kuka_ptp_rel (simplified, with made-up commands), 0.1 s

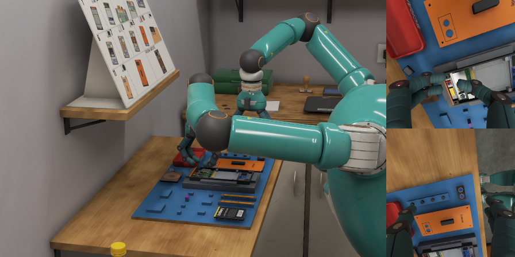R joints -25 146 69 117 -57 75 77, 386 -146 981, 0 0 -100, -99 17 0, 126, tips 0 -75 146, 12 74 147, -12 74 147. L joints 117 45 -70 94 -83 95 -125, 503 29 948, 3 -1 -100, -93 36 -3, 20, tips 0 19 131, 12 -16 131, -12 -20 130. Torso joints 394. Base. Camera 89 1681 1602, 24 -92 -30, -97 -25 -2

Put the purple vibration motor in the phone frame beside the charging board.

L: PTP_REL {A1 0.04, A2 1.03, A3 0.03, A4 0.62, A5 0.38, A6 0.06, A7 8.02}
L: GRIP(13.4)
L: SET_thumb({thumb_x 0.0, thumb_y -2.5, thumb_z -3.1})
L: SET_index({index_x 0.0, index_y 3.2, index_z -2.0})
L: SET_middle({middle_x 0.0, middle_y 4.8, middle_z -1.3})
